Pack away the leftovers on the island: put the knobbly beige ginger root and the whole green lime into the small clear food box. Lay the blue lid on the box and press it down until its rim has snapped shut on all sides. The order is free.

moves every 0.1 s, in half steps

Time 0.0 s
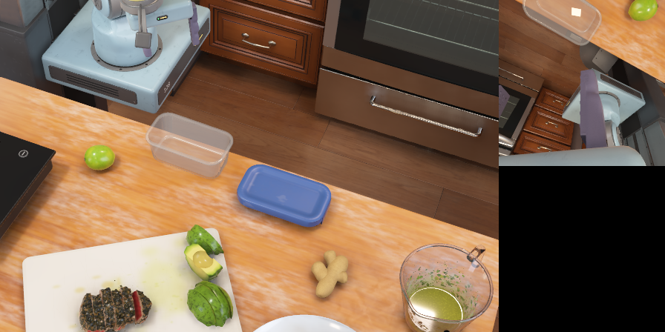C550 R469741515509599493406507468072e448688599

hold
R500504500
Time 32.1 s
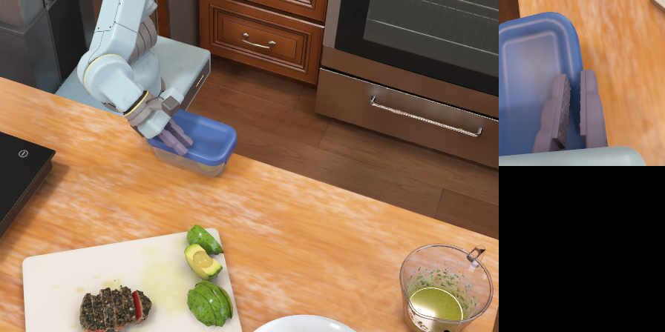C550 R483793506570564470461499408013e460726594

hold
hold
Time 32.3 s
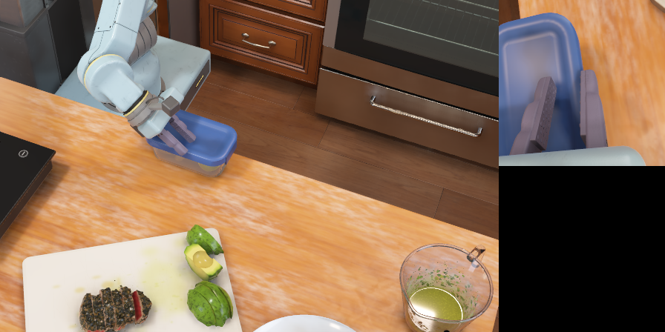C550 R483793506570564470461499408024e460726594

R500498500
R499490498
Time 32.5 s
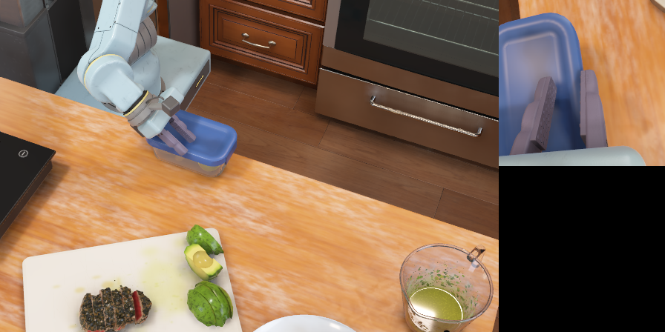C550 R483793506570564470461499408024e460726594

R501484502
R501488518
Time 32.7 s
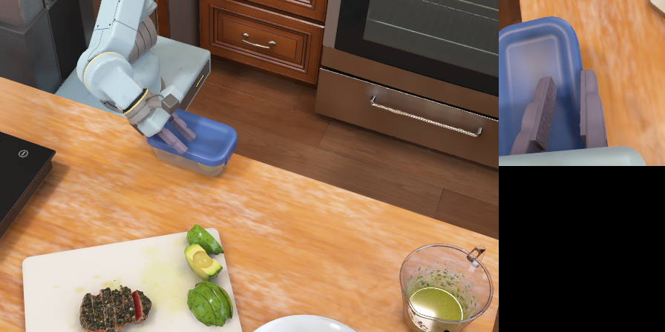C550 R483792506570564470461499408024e460726595

R503496537502498499500
R505502544
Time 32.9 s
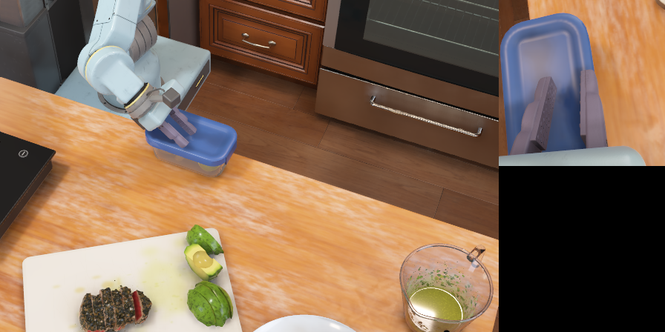C550 R483791508570564470461499408024e456724599

R507510538
R505514524
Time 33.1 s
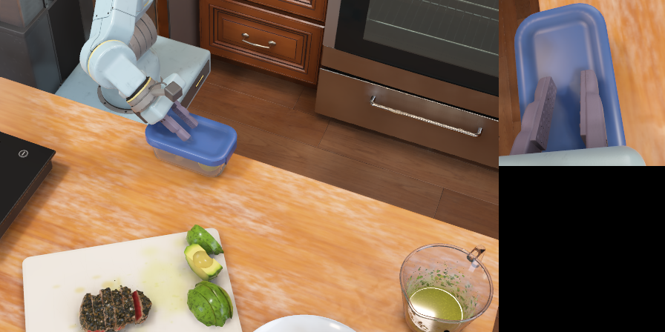C550 R484792514571564471462500408024e453723602

R504516507
R506518500
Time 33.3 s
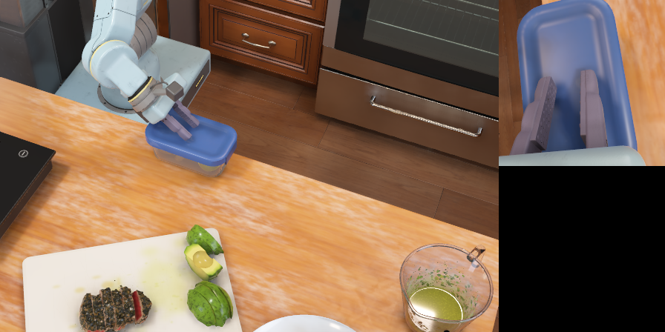C550 R484793515571564471462500408024e452723603

R506518498
R508522498
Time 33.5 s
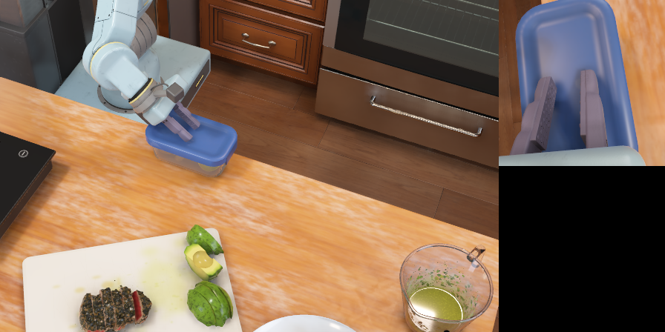C550 R484794515571564470462500408024e453723602

R510526497
hold
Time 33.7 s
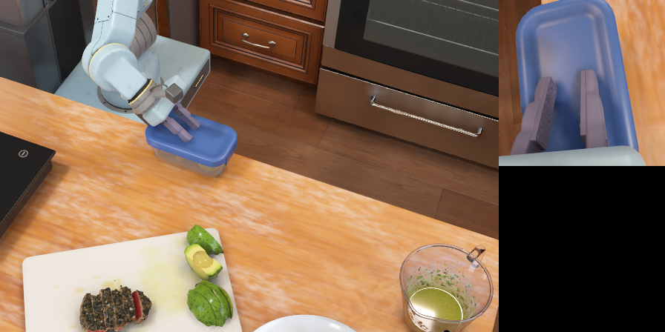C550 R484794515572563470462500408024e454723601

hold
R504510501
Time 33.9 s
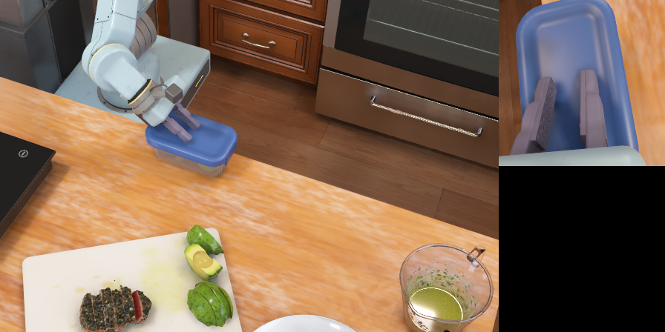C550 R484794515572563470462501408024e454723601

R500496500
R498488494
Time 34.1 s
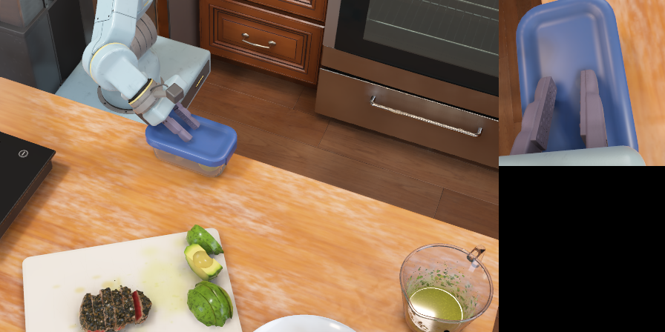C550 R484794515571564471462501408024e453723602

R495482483
R490486461
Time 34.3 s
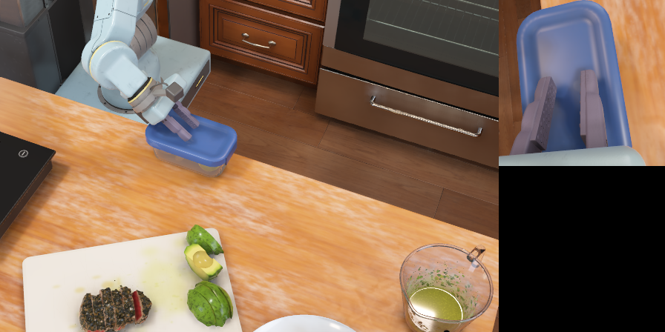C550 R484792513571564471462500408024e453723602

R490494447
R494506460
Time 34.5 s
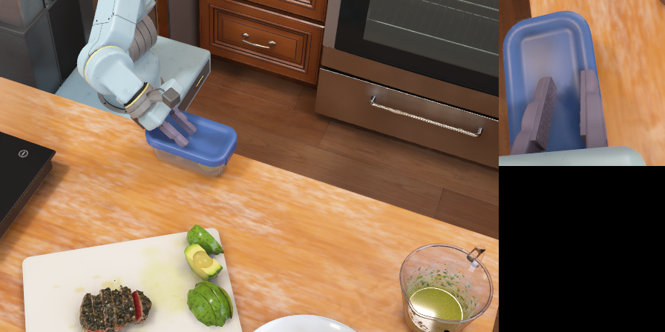C550 R483791507571565471462500408024e458725596

R495512485
R498510499
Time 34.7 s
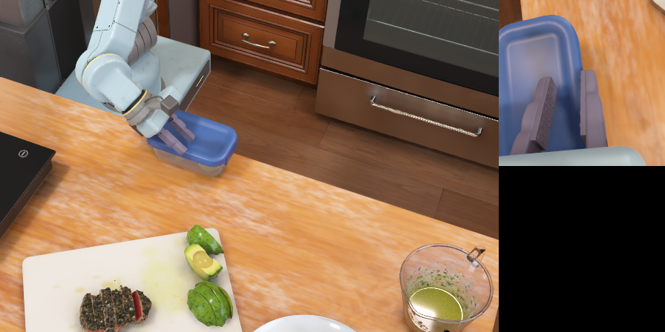C550 R482792506571564471462500408024e460726594

R499510498
hold
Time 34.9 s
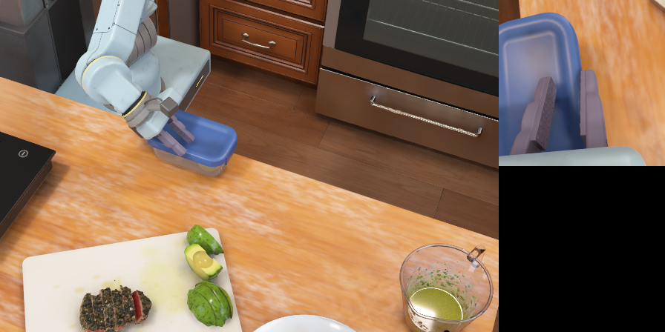C550 R482793505571564471462500408024e461726593

hold
R501500502500502500486
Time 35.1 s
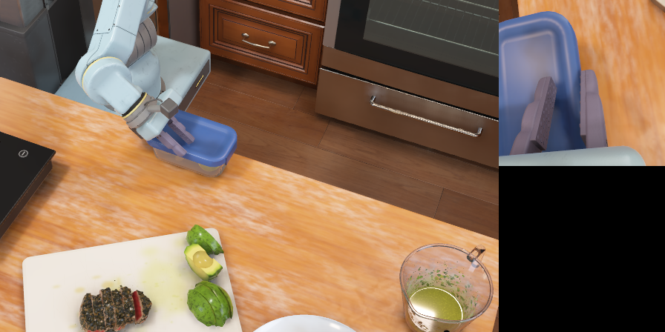C550 R482794505571564471462500408024e461727593

hold
R500500500500500500500
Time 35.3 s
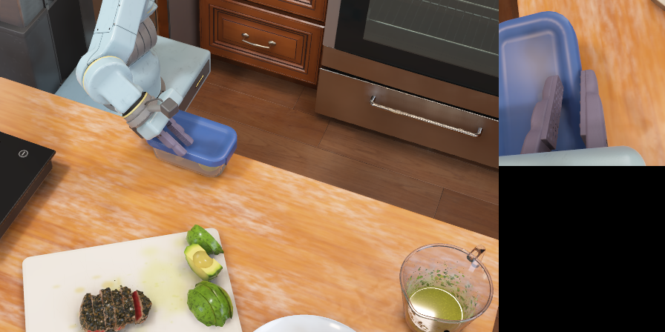C550 R482794505571564470461500408018e461726593

hold
hold
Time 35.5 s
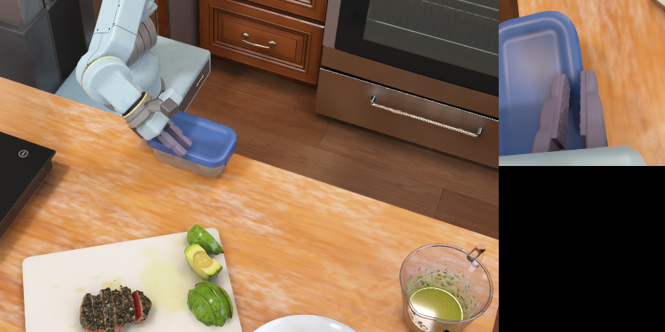C550 R482794505571564471461500408012e461726593

R500498500
R500494500
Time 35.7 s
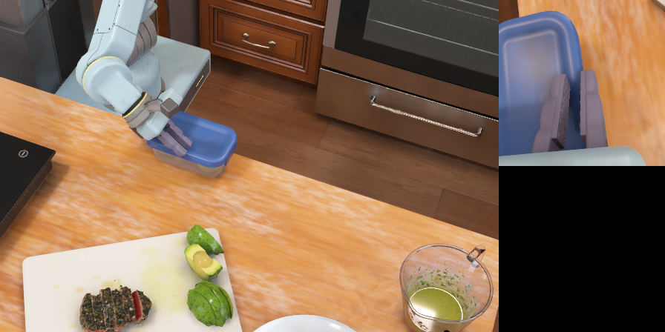C550 R482794505571564471461500408012e461726593

R500490500
R500492500
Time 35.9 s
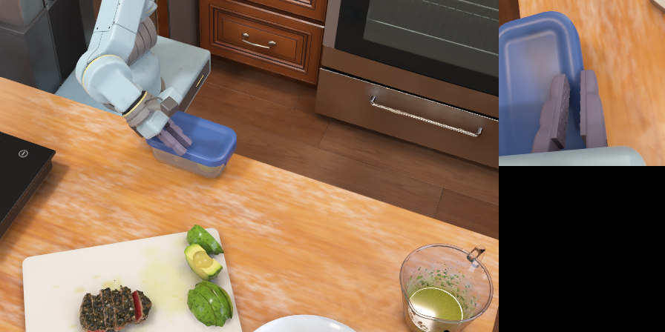C550 R482792505571564470461500408012e460726594

R500496500
hold
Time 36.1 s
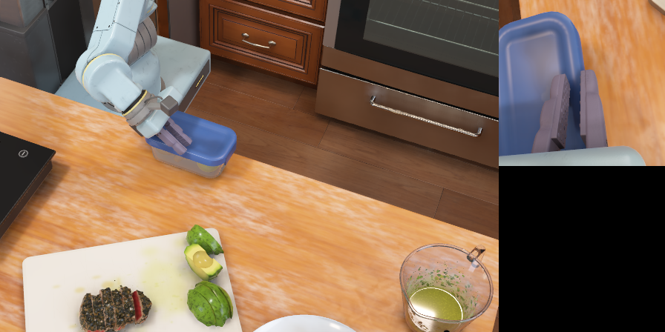C550 R482792505570565471461500408012e460726594

R500498500
hold
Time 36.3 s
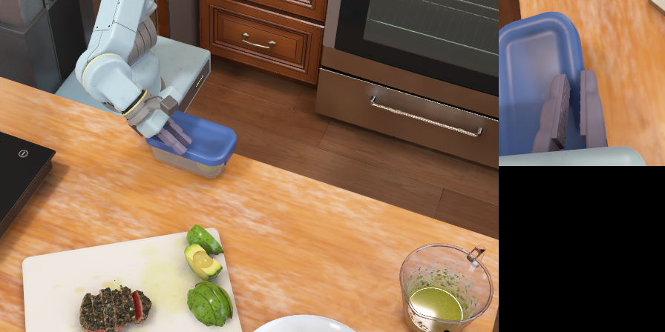C550 R482792505570564470461500408012e460726594

R500494500
R498472501
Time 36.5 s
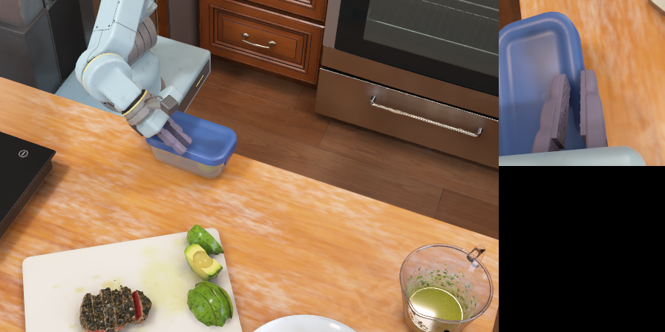C550 R482792505570565471461500408012e460726594

R505452503499500498500
R532454509498506492500
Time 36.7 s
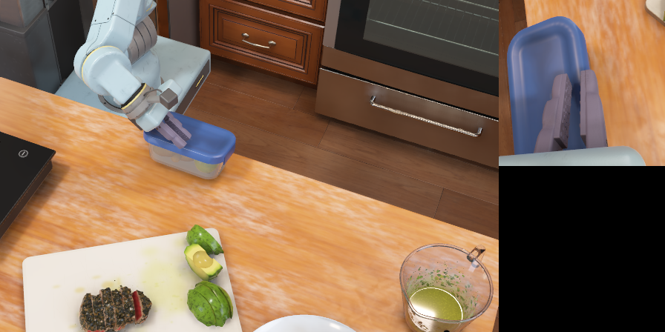C550 R482786506571564470461500408010e458725596

R561472515498512488500
R564486518498512488500
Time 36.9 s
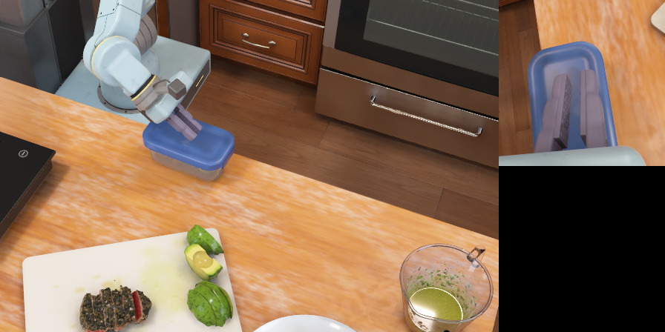C550 R489783507572561467457501410010e456724601

R535498510498508492500
R509500503
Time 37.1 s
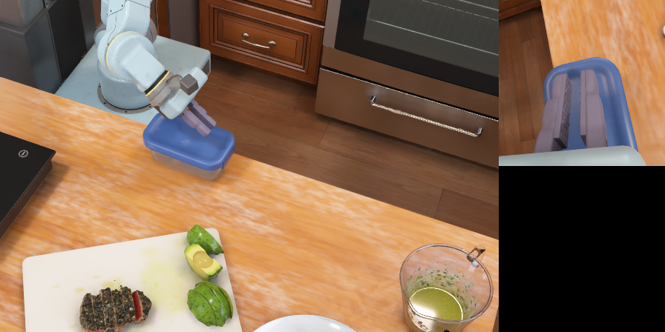C550 R494782509573558464454502411010e454723603

hold
R500500500
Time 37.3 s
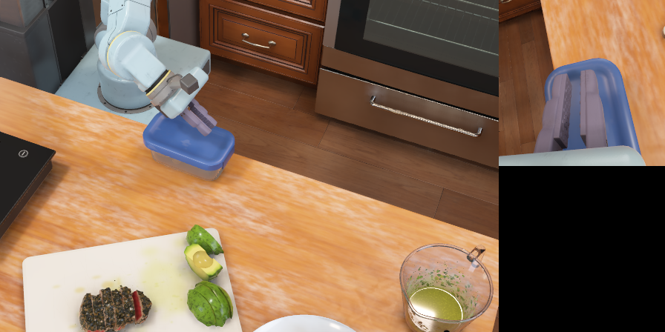C550 R494782509573558464454502411010e454723603

R500500500500500500518
R487486506
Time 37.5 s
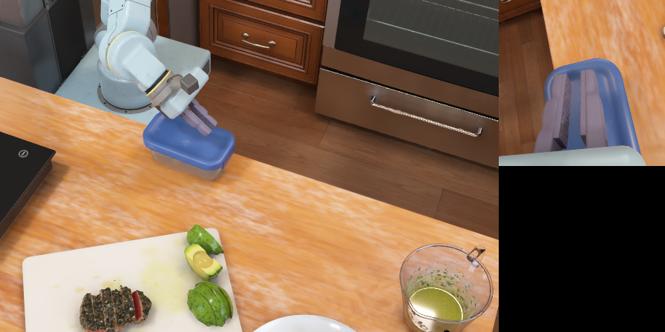C550 R494782509573558464454502411013e454723603

R469466514500500500540
R448444520500500500533
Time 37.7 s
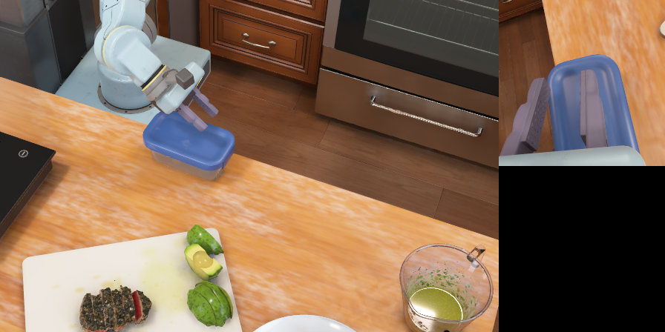C550 R491779510573558463454502411037e449722606

R437432526500500500535
R439434525
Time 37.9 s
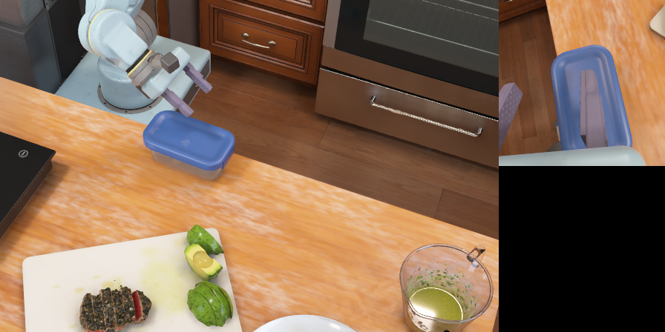C550 R484771513573558463454502411066e439721610

R450448520
R470468511
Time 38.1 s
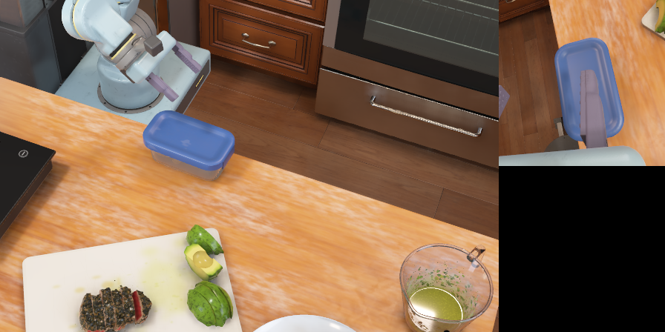C550 R478765515573558463454502411072e431721614

R487488504
hold
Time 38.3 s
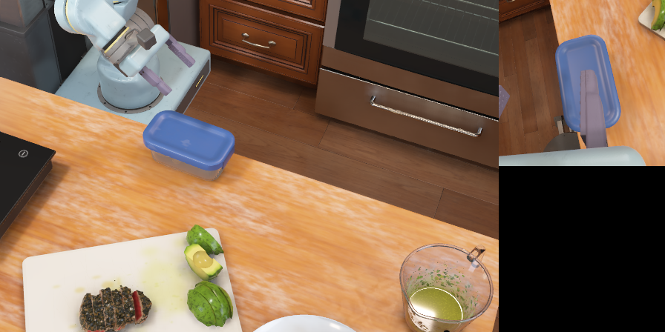C550 R476764516573558463454502411072e429722615

hold
hold
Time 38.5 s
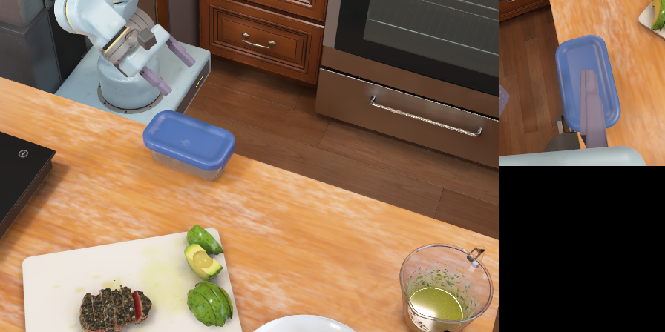C550 R476764516573558463454502411072e429722615

hold
hold
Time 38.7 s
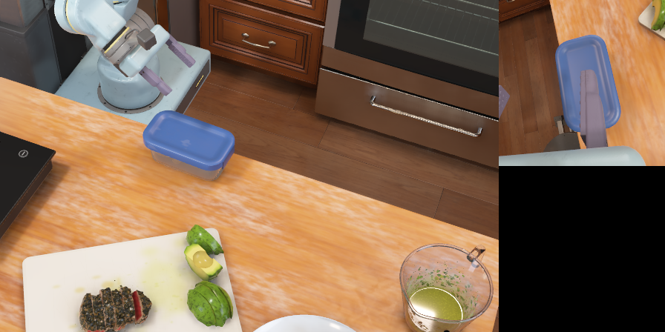C550 R476764516573558463454502411072e429722615

hold
hold
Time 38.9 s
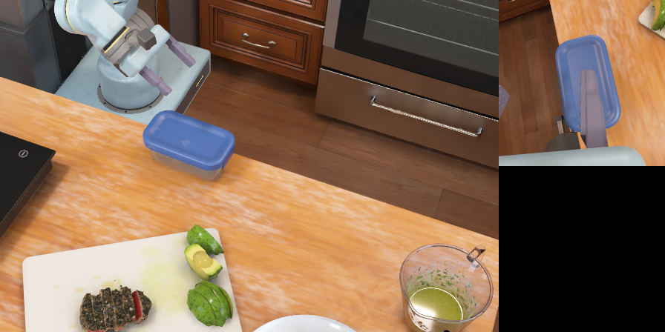C550 R476764516573558463454502411072e429722615

hold
hold
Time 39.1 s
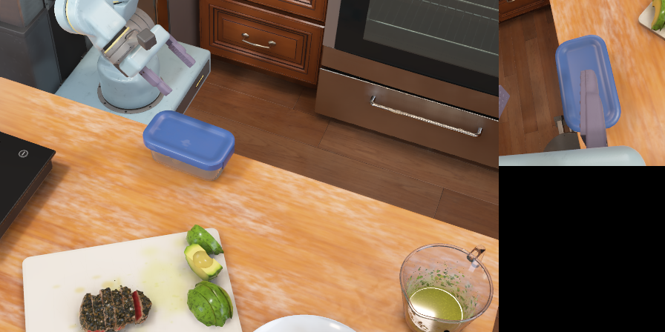C550 R476764516573558463454502411072e429722615

done
